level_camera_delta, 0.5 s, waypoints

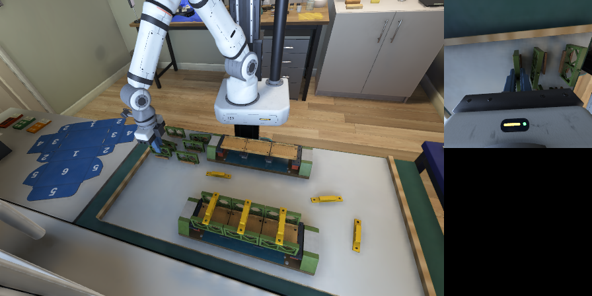R -292 538 545, 0 100 0, 30 -1 95, 9. Camera 599, -7 72 70, 100 10 0

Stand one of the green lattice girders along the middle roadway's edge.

R559431488499500500492
